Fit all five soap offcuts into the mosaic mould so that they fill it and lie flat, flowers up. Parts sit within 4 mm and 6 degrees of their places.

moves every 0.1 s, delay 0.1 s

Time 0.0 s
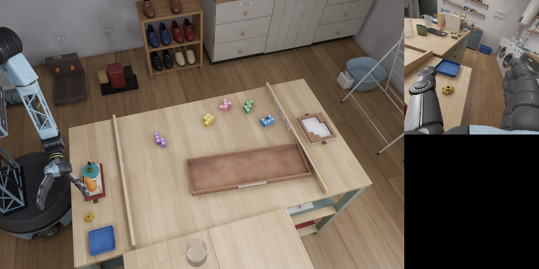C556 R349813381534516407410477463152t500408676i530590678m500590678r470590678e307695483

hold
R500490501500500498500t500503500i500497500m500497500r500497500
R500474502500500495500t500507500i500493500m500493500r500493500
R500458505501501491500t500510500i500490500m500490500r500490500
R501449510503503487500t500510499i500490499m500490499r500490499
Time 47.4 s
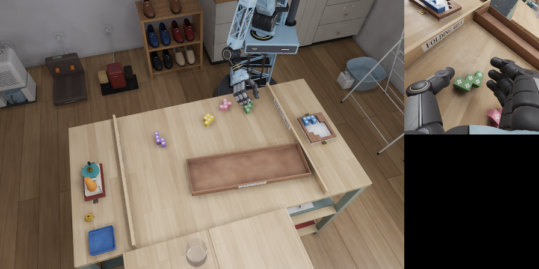C556 R570835540541557429428472436076t500449676i530549678m500549678r470549678e574693630

R499511497500501500500
R499515497
R500514499
R500513500
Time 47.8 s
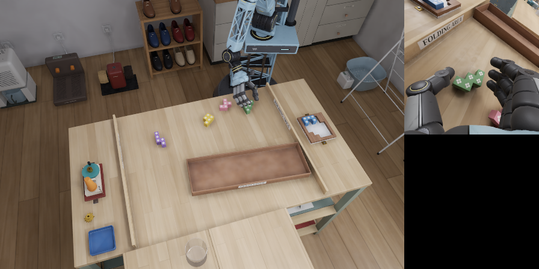C556 R570838539540557429428472437076t500449676i530549678m500549678r470549678e573695627

R500512500t500502500i500498500m500498500r500498500
R500510500t500501500i500499500m500499500r500499500
R500507500t500505500i500498500m500498500r500498500
Rt500502500i500498500m500498500r500497500
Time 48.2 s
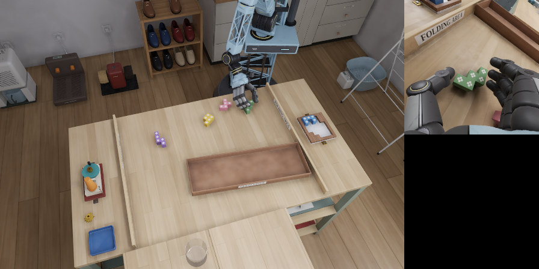C556 R570842539540557429428472437074t500450676i530548678m500548678r470548678e571698624

R500502501t500503500r500498500
Rt500501500
R500501500t500505500i500496500m500496500r500496500
Rt500508500i500493500m500493500r500493500
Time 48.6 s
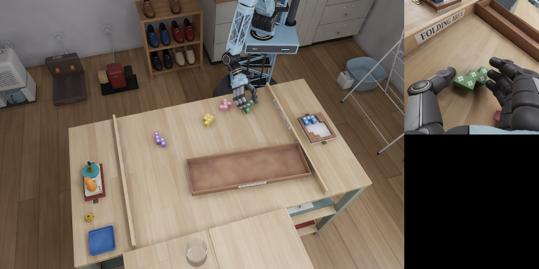C556 R570843539540557429428472437070t500453676i530546678m500546678r470546678e570698623

Rt500510500i500490500m500490500r500490500
Rt500501500i500500501m500500501r500499500
Rt500502499i500501500m500501500r500498499
Rt500505499i500501500m500501500r500495499
Rt500508498i500498499m500498499r500494499
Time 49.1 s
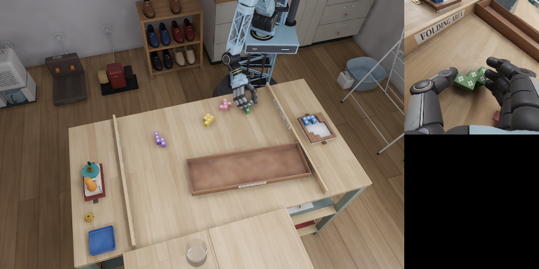C556 R570843539540558429428472437061t500457676i530541678m500541678r470544679e570698623

hold
Rt500509499i500496500m500496500r500492499
Ri500497500m500497500r500491499
Ri500497500m500497500r500490499
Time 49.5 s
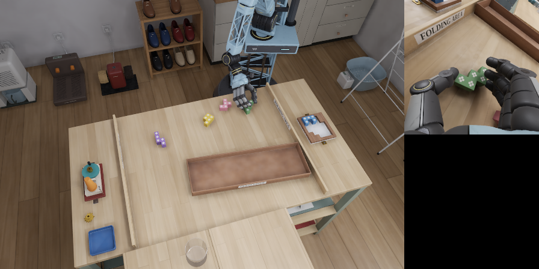C556 R570843539540558429428472437056t500459675i530539678m500539678r470544678e570698623

Rt500508499i500498500m500498500r500488499
hold
R501495500
R501485498499501500500
R506477490497504499500
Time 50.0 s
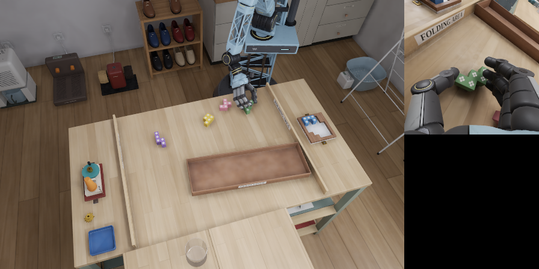C556 R570841539540557429428472437052t500460676i530536678m500536678r470545679e570698623

R514476477493509497500
R522480467490512496500
R526485464489514496500
R526489465490515496500
